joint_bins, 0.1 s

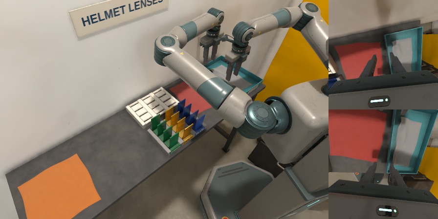R joints 108 3 -91 105 -74 93 -100, 459 81 143, 4 -11 -99, 36 -93 12, 49. L joints 104 35 -92 99 -78 87 -95, 621 143 142, 4 -11 -99, 36 -93 11, 50. Torso joints 591. Base. Camera -247 659 829, 63 -18 -76, -26 -97 1

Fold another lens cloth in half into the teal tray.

126 124 128 125 128 126 131 97 127 131 127 130 128 131 123 100 128 128 128 128
